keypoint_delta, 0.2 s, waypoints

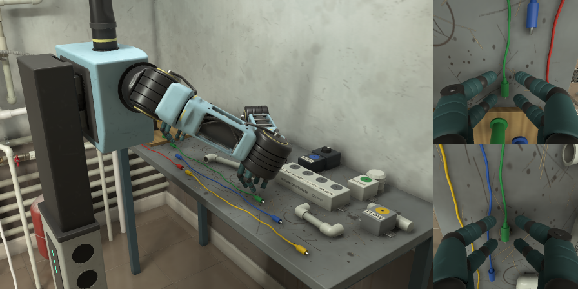R 109 611 1164, 0 100 0, 82 0 57, 23, tips 19 -20 131, 19 20 131, -19 20 131, -19 -20 131. L -178 612 1579, 0 100 0, -84 0 -55, 23, tips 19 20 131, 19 -20 131, -19 -20 131, -19 20 131. Base. Camera 1511, -1 38 93, 100 2 0

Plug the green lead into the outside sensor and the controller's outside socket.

R500520499496500497503500502t500500500i500500500m500500500r500500500 L501520501497500496503500502t500500500i500500500m500500500r500500500 B500500500
